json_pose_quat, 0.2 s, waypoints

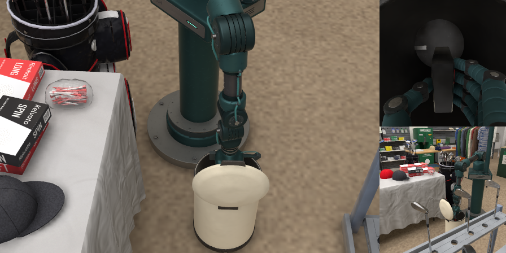R 267 454 327, 3 6 -100, 69 72 6, 25, tips 0 -22 144, 35 22 146, 12 21 146, -12 21 146, -35 21 146. Camera 1123 1219 1885, -44 -50 -75, -75 66 0
{"arm": {"position": [0.267, 0.454, 0.327], "rotation": [0.004, 0.371, 0.928, 0.032], "gripper": 0.025, "thumb": [0.000, -0.022, 0.144], "index": [0.035, 0.022, 0.146], "middle": [0.012, 0.021, 0.146], "ring": [-0.012, 0.021, 0.146], "little": [-0.035, 0.021, 0.146]}}

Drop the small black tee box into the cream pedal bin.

{"arm": {"position": [0.267, 0.454, 0.321], "rotation": [0.004, 0.371, 0.928, 0.034], "gripper": 0.011, "thumb": [0.000, -0.010, 0.141], "index": [0.035, 0.016, 0.145], "middle": [0.012, 0.016, 0.145], "ring": [-0.012, 0.016, 0.144], "little": [-0.035, 0.016, 0.145]}}
